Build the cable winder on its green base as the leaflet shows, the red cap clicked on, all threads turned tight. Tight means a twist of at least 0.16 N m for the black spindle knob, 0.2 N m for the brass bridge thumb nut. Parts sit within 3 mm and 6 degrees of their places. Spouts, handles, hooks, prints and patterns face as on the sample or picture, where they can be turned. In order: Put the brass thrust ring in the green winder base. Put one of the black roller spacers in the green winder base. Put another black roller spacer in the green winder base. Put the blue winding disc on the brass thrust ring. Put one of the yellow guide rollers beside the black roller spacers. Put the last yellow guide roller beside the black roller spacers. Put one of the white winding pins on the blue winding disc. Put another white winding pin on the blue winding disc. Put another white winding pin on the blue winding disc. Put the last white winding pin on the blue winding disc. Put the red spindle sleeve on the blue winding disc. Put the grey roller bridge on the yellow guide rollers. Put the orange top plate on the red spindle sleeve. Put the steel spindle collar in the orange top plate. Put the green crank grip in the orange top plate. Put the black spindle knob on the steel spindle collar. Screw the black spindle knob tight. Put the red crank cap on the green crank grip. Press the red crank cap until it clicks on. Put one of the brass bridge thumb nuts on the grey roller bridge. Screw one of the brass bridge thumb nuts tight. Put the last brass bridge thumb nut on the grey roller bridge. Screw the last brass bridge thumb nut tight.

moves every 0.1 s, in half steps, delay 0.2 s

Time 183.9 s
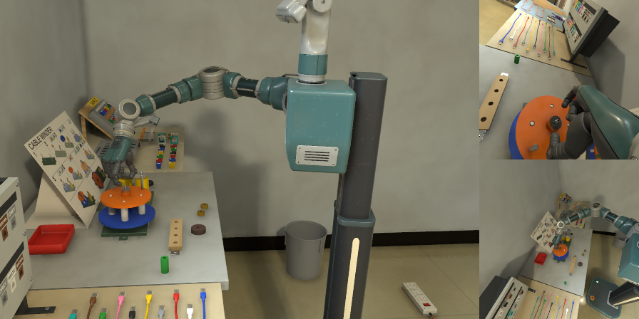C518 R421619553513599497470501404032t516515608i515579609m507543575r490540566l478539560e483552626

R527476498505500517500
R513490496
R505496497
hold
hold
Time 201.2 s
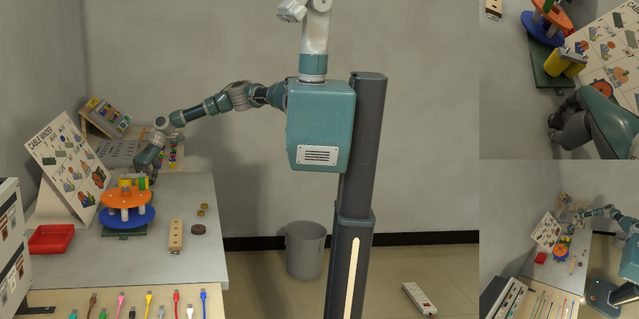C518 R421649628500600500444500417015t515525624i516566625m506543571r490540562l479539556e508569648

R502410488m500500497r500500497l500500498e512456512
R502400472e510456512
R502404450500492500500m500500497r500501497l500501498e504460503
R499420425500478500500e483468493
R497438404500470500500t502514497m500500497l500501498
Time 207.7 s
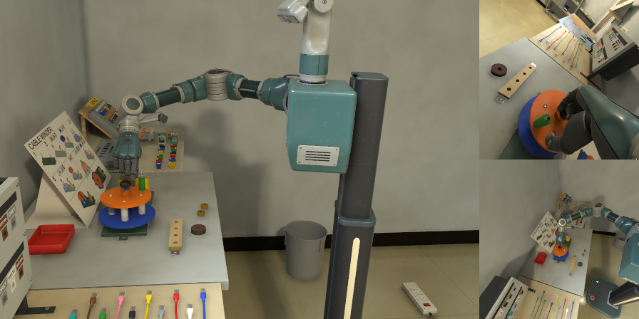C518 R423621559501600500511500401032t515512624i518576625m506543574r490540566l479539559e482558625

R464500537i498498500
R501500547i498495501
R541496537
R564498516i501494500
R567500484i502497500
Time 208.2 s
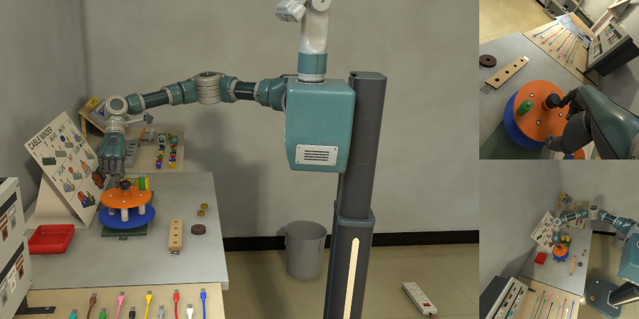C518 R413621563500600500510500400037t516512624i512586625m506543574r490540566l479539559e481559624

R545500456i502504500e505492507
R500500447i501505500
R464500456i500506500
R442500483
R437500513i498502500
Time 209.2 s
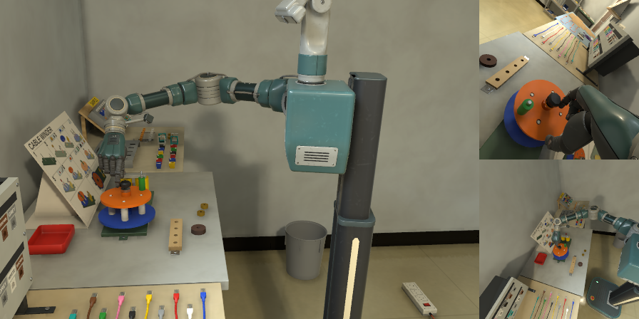C518 R414621564500600500510500400037t516512624i513585625m506543574r490540566l479539559e481559624

R545500458i502504501
R500500447i501506501
R462502456i500506500
R442502483i499507500
R440502511
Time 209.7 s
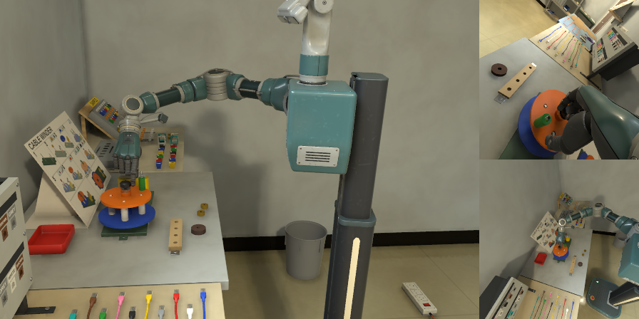C518 R423621559501600500510500401033t515512624i518578626m506543574r490540566l479539559e482558625

R468500536i498497500e492504489
R503498545i499495500e511496518
R539496534i499496500e528492543
R562498516i502493500e535490550
R568500482e523494532
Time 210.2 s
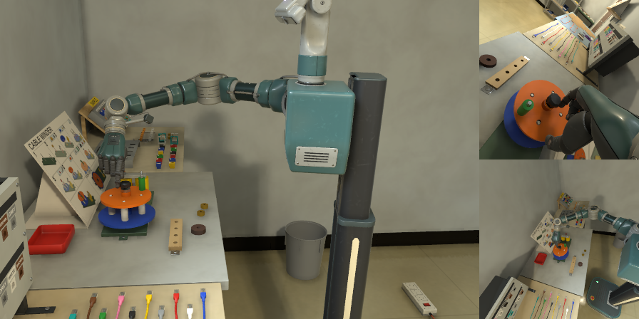C518 R414621564500600500509500400037t516512624i512586625m506543574r490540566l479539559e481558624

R545500456
R500500447i501504500
R468502455i500506501
R465500474
R479500491i499503500
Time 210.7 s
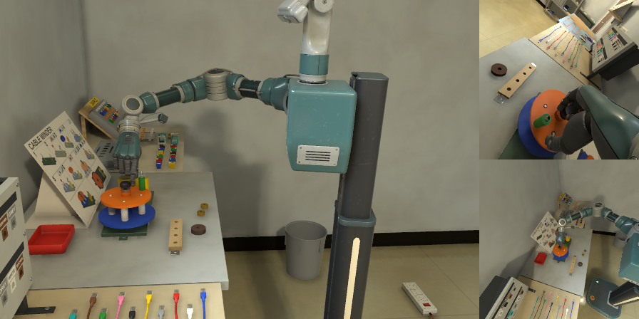C518 R423621559501600500511500401033t515512624i518578625m506543574r490540566l479539559e482558625

Ri498499500
Ri498498499
Ri498496500
R489498504i498495500
R466498513i499494500
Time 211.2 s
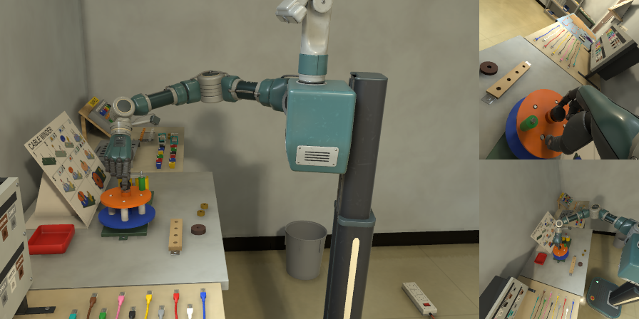C518 R419621557500600500510500401037t516512624i515586625m506543574r490540566l479539559e481558623

R461500526i499492500
R483500542i500490499
R522500540
R555496525e533486550
R565498498
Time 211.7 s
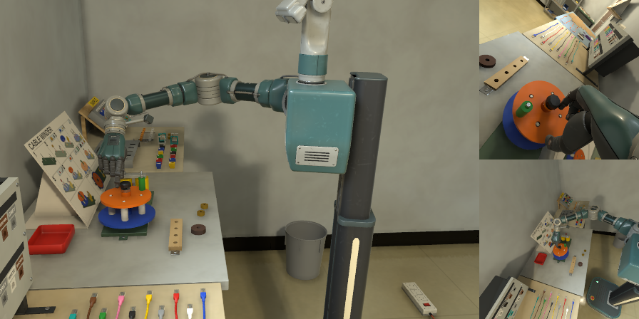C518 R413621563500600500510500400034t516512624i514579625m506543574r490540566l479539559e481560623

R554500468i501503501
R517500452i501504501
R479500452i501506501
R458500469i500506501
R451500486i498507500
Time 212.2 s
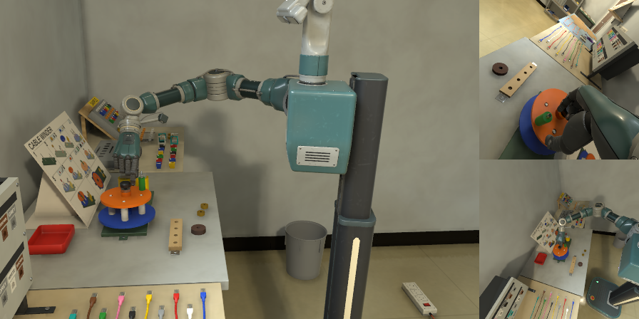C518 R423621560500600500510500401032t515512625i516575625m506543574r490540566l479539559e483558626

R460502508
R474500522i498497500
R489496531e500496500
R499496534i499494500
R512498538i500492500
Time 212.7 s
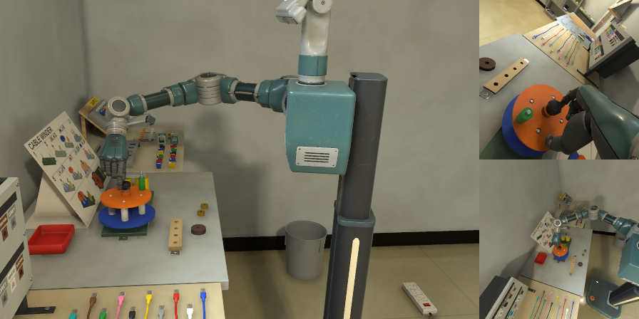C518 R414621559501600500510500401038t516512624i514587625m506543574r490540566l479539559e479559621

R526500540i502490500
R542500529i503492500
R552498506
R548498479i501502500
R534500461i500503500e505490507
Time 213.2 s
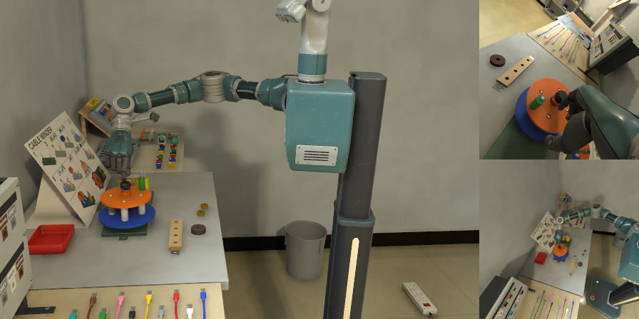C518 R419621568500600500510500400033t515512624i515578625m506543574r490540566l479539559e485559629

R516500452
R495498451
R482498461i500501500
R469500477
R464500494
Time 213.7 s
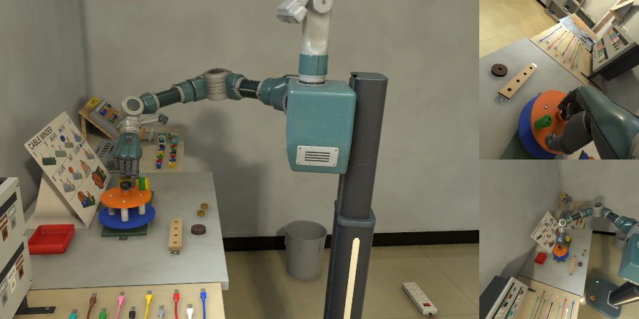C518 R423621559500600500510500401034t515512624i515581625m506543574r490540566l479539559e483558626

R463500502
R470500513i499497500
R476498523i499495500
R487498532i499494500
R498498536i500492500
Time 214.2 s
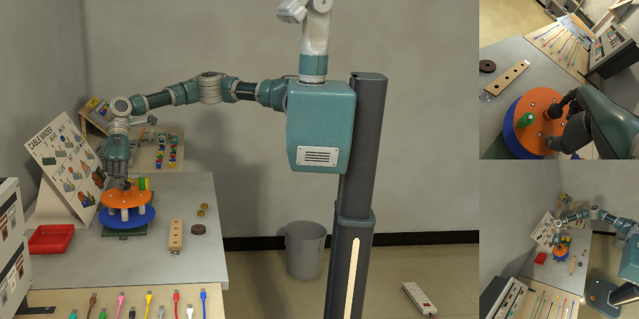C518 R415621558501600500510500401037t516512624i515586625m506543574r490540566l479539559e479560621

R512500540i501491501e513494520
R528500541i502490501
R542500529i503493500
R549500508i501499500
R545498481i500503500
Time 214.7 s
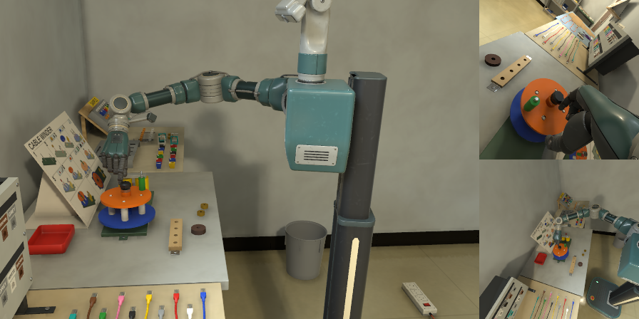C518 R417621567500600500510500400033t516512624i514578626m506543574r490540566l479539559e484558627

R534498461i500505500
R517498452
R497498451
R480500462e477498468
R469500477
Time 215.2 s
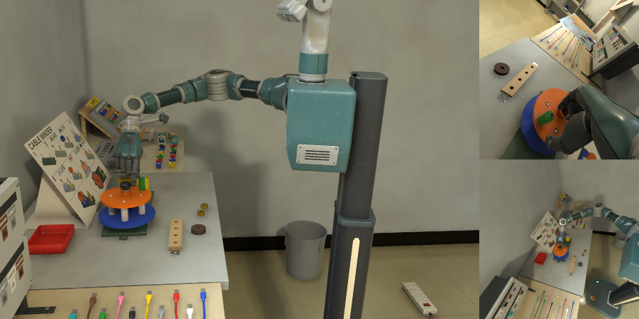C518 R424621561500600500510500401035t515512624i515581625m506543574r490540566l479539559e484558628

R465498493
R465498503
R470500513i499497500
R476500523i499495500
R487500530i499493500
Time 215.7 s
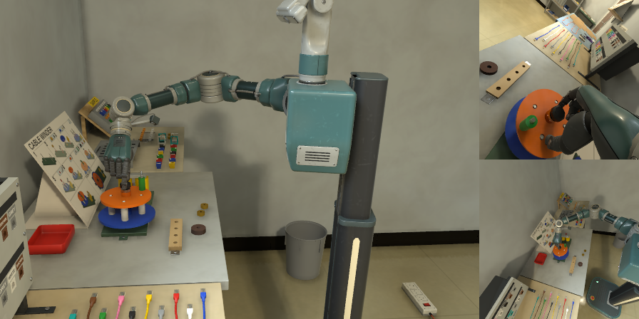C518 R417621557501600500510500401037t515512624i516586625m506543574r490540566l479539559e479559621

R498498536i500492500
R512498540i501491500
R528500543i502490500
R542500529i502494500e525492536
R548498505i501501500
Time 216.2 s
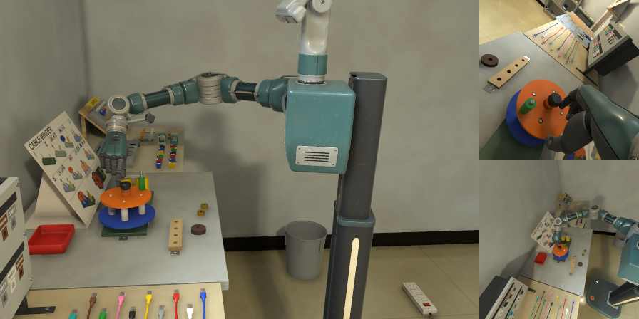C518 R414621565500600500510500400034t516512624i514579625m506543574r490540566l479539559e482560625

R546498479i500504500
R536500461
R517500452i500503500
R497500451
R480500460
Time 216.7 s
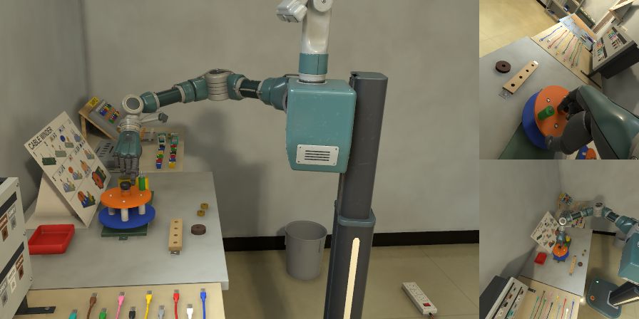C518 R424621563500600500510500400034t515512624i515580625m506543574r490540566l479539559e485558630

R469498477
R471498491
hold
Ri499497500
Ri499496500
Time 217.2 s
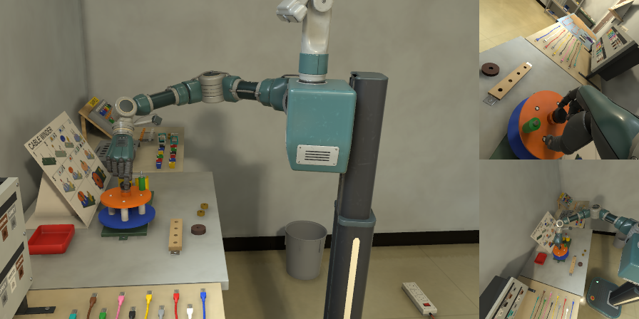C518 R419621556501600500510500401036t515512624i516584625m506543574r490540566l479539559e481559623

Ri499495500
R496500501i499494500
R485500504i499493500e494496489
R476498508
R475498518i499491500
R482500526
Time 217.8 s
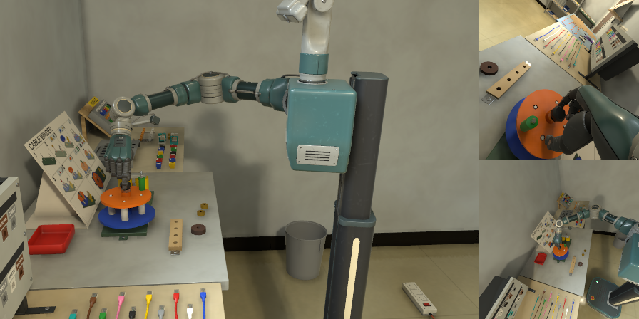C518 R417621557500600500511500401037t516512624i515585625m506543574r490540566l479539559e479559621

R492500535i500491500
R506500539i501491500
R522500540i502493500
R533500533
R542498515i501502500
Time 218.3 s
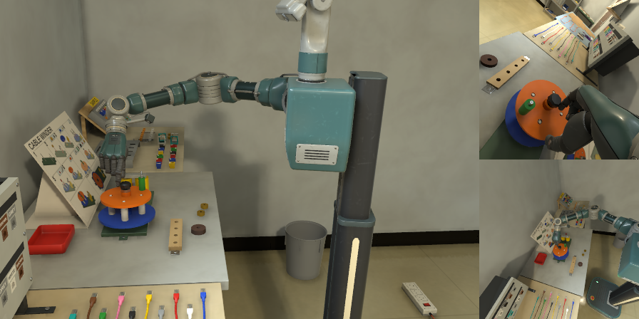C518 R414621564500600500510500400033t516512624i514577625m506543574r490540566l479539559e481559624

R548498493i500505500e522490530
R543498470i500505500
R529498456i500504500
R506498450
R487500453
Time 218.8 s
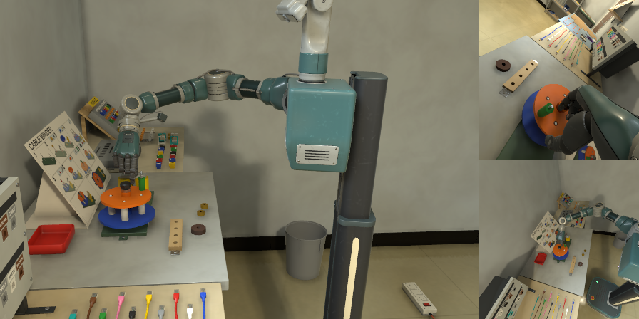C518 R424621565500600500510500401034t515512624i515580625m506543574r490540566l479539559e486558630

R472500469
R468500485
R476498496
hold
Ri499496500
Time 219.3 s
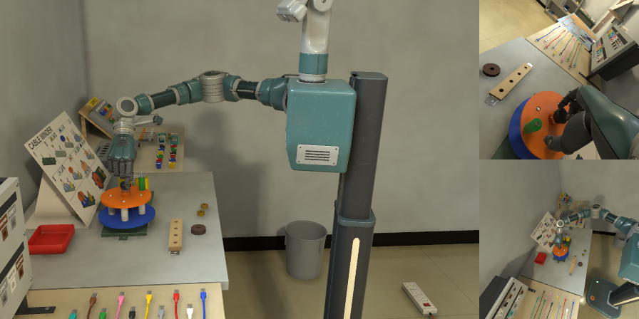C518 R419621556501600500510500401036t515512624i516584626m506543574r490540566l479539559e481559623

Ri499495500
Ri499494500
R501500492t499505500i499500500
R503500478e492492489
R504500472498500502500i500501500e492494489
R505500479494500501500t501500500i500498500e497504495
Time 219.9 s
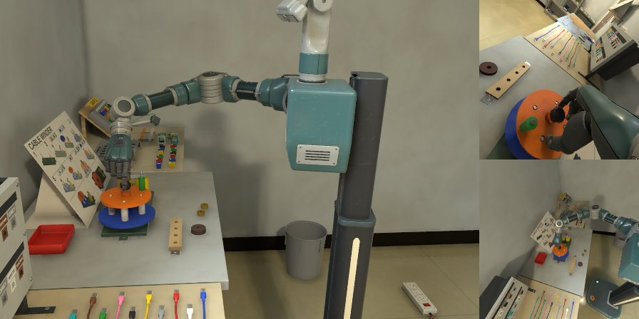C518 R419621555500600500510500401033t515515625i515584626m506543574r490540566l479539559e480559622

R504502490494500501500t501504500i501493500m500500499r500500499l500500499e500514500
R503500496496500499500t500501500i500496500m500500501r500500501l500500501
Ri500495500r500500501
Rt500501500m500500501r500500501l500500501
Rt500507499i500492499m500500498r500500498l500500499
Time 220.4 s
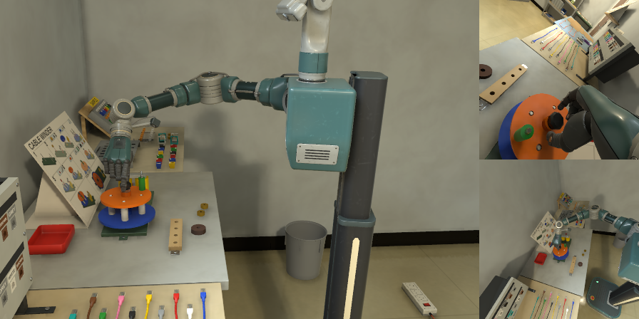C518 R419622552500600496510496401028t515518625i515580626m506543574r490540567l479539560e480559622

Rt500500499i500498500m500500499r500500499
Rt500498500i500499500m500500501l501500500
Rm500500501
R502500498
hold
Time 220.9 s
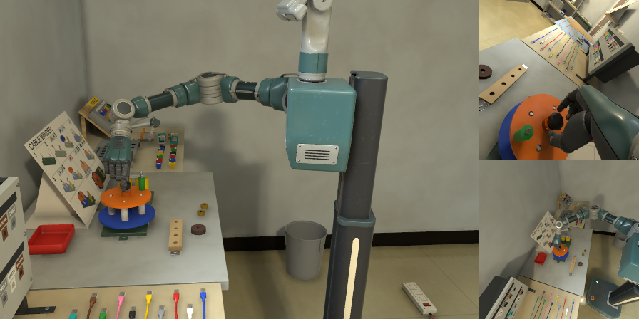C518 R419622552500600496510496401026t515518624i515576625m506543574r490540566l479539560e480559622

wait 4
R502500498
hold
hold
hold
R503498496500510500500t500506500i500495500
R503496496500520500500
R504496499500526500500i500495500
R504498499500524500500t500499500i500495500
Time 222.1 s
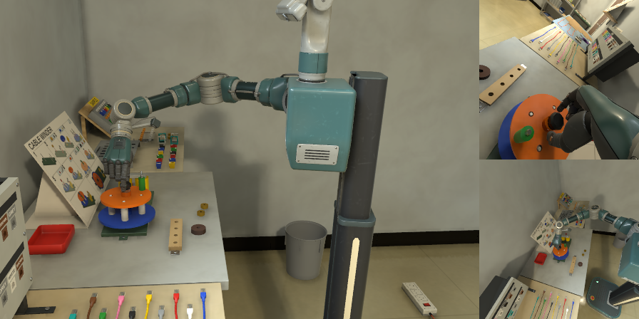C518 R419622552500600496504496400021t515521624i515572625m506543574r490540566l479539560e481559623

R503500496500516500500t500499500i500495500
R501498496i500494500
Rt500504499i500496499
Rt501514497i502488496m500500498r500500498l500500498
Rt502522494i503480493m500500497r500500497
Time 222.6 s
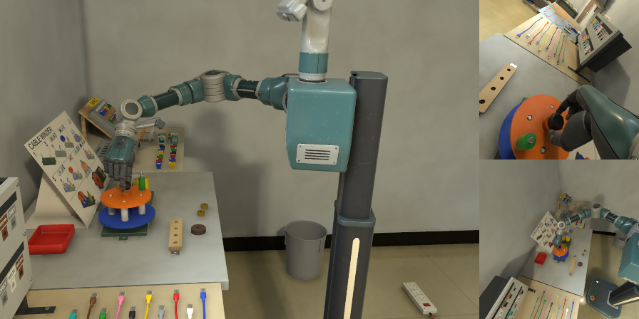C518 R419622552500600496492496400018t515522624i515567626m506543574r490540566l479539560e482558626

Rm500500497l500500497
R502498498t501522494i503478493m500500497r500500497l501500497
Rt501524493i504476491m500500497r500500497
Rt501525493i504475491m500500497l501501498
Rt502527491i505473489m500500497r500500497l500500498
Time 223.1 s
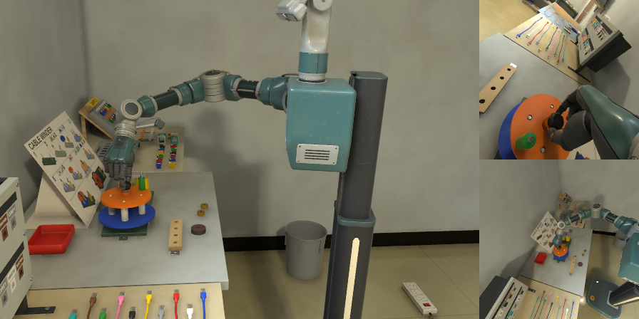C518 R419622552500600496492496400015t516525624i515566625m507544570r490540562l479539556e482558626

Ri505472489m500500497l500500498
Rt502527491m500500497r500501497l500500498
Rt509526491m500500497l500501498
Rt515525492i487477489
Rt518525491i488476488m500501498r499501498l500501499
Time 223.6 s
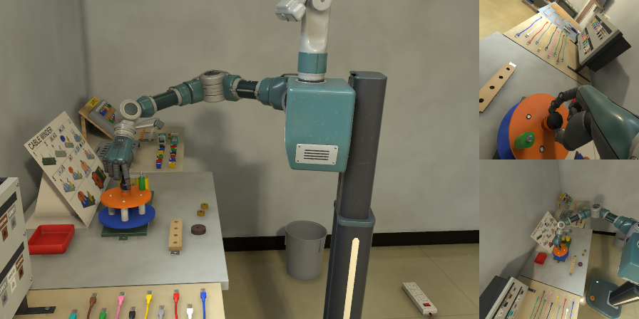C518 R419622552500600496492496400007t506529622i532560624m507544565r490541558l479540553e482558626

Rt520526491i490474487l500501499
Rt519527490i495474488m500501499r500501499
Ri501474489r500502499l500501499
R504498499500508500500t507529489i504476490
R506498499500522500500t503528490
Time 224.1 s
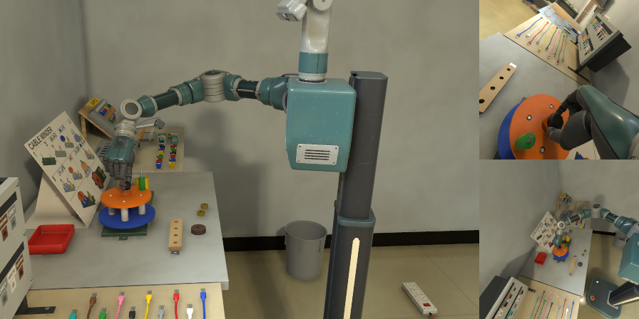C518 R419622552500600496493496400014t521525624i515565625m507545563r490542556l478542551e482558626

R504498499500534500500
R505498497498538500500
R503498496500540500500t504526491i505473490e510470512
R503498496500540500500
R503498496500532500500i502472489
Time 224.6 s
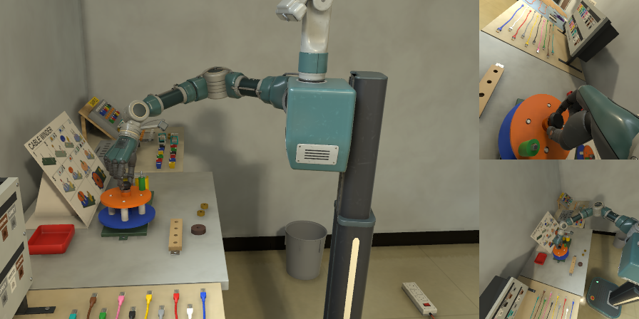C518 R419622552499600496468496405014t518526624i518566625m507545563r490543556l478542551e485554629

Rt505527490i497471487
hold
Rt508527490i500472488
R502498498500502500500t509528490i503474489
Ri500472488
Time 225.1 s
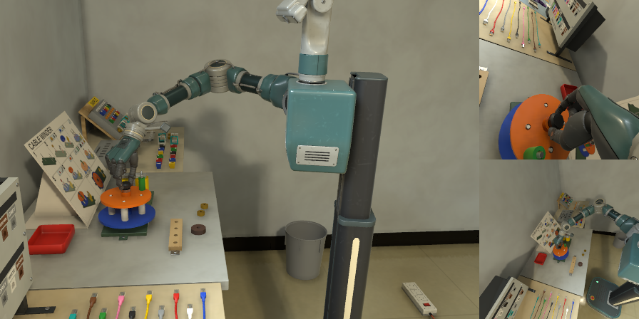C518 R419622552498600497455496411014t517526624i520566625m507545563r490543556l478542551e486550630

Ri493472487
R500498498t509528490i500473489
Ri504476491
hold
hold
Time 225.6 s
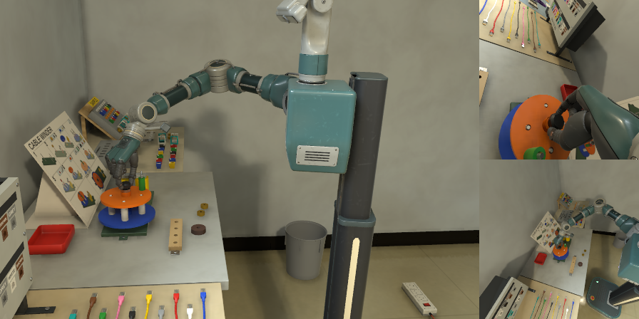C518 R419622552498600496455496411014t518525624i515565625m507545563r490543556l478542551e486550630

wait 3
R500496498
Rt506528490i504475490
hold
hold
Rt503515496i502487496
Rt501500500i500499500
Rt500499500i500501500
Rt501499500i500502500
Rt500499500i500502500
Rt500498500i500502500
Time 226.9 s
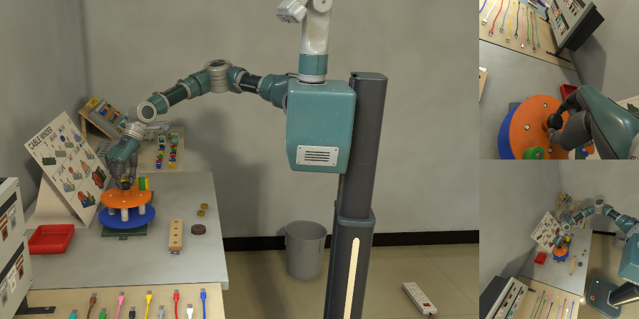C518 R419621552498600496454496411019t518522624i515568625m507545563r490543556l478542551e486550630

Rt499492500i500509500m500499504r500499504l500499503
Rt498494500i500508500m500498507
Rm500499509r500498507l501498506
Rl500499503
Rt499500500m500501504r500500503l500500503
Rr500500502l500500502
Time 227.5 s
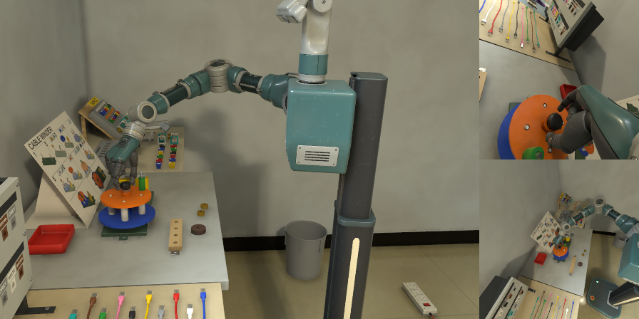C518 R419621552498600496454496411028t516516624i515577625m507543572r490541562l478540556e486550630

R502494498t499501500m500500502r500500502
R502482498r500499503e502488500
R501460504r500500502l501500501e507478505
R500436516r500500501e514474512
R494438542500508500500e523476522
R489462573502520500500l500499501
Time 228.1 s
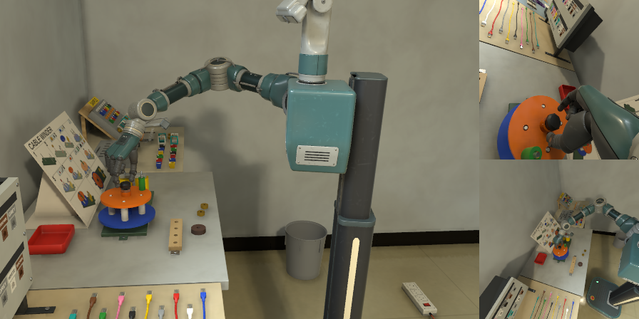C518 R419616553498600496454496411028t515517624i515577625m507543574r490541566l479540558e487546631

R485496597502528498500
R481516606502528498500
R480526606502528498500e533516533
R480526604502526498500e528512527
R482524604502526500500e527512524
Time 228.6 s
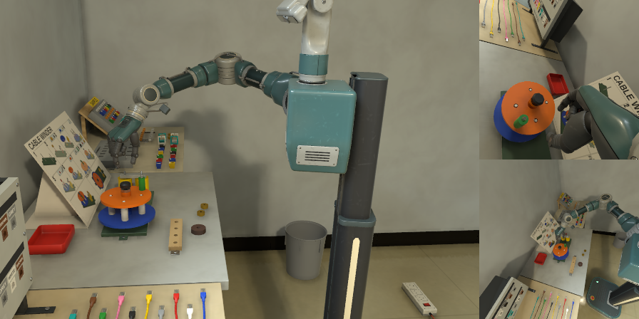C518 R415612574498600498439497421028t515517624i515577625m507543574r490541566l479539559e496545640

R482526606502526500500e523518522
R481528606502526500500e521520519
R481528606502526498500e516522515
R482530602502528498500e511518510
R483536595502528498500
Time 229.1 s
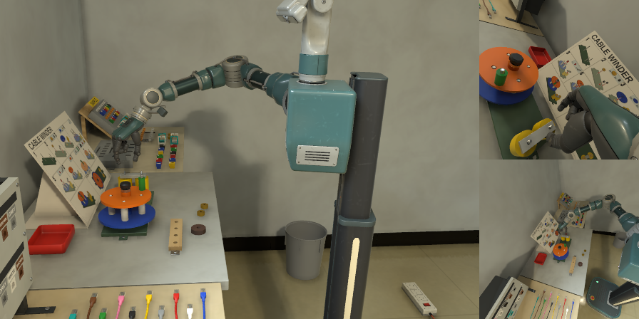C518 R409620604499600499421499438028t515517624i515577625m507543574r490541566l479539559e502549645

R485546581502524500500
R490560565502518500500
R493570545502512500500
R496574528
R498566512
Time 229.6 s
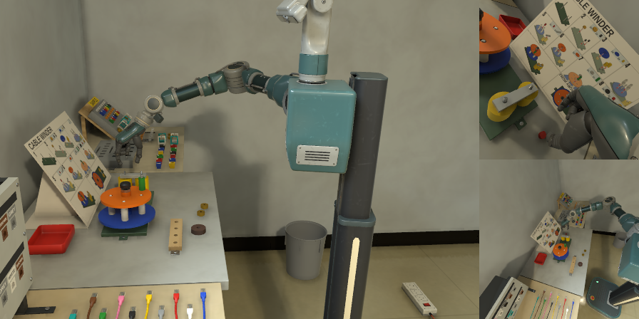C518 R405631622500600500412500453028t515517624i515577625m507543574r490541566l479539559e503556646

R501548504e487530490
R502528498e493518493
Re497506495
R503500496500500500500
R502496498
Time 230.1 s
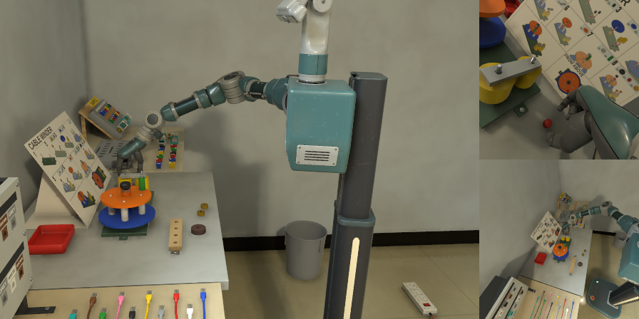C518 R405644625500600500411500454028t515517624i515577625m507543574r490541566l479539559e501563644

hold
R502500498t500503500i500498500
R503504496t500505500i500495500
R501512496t500505500
R501524496t500504500i500496500
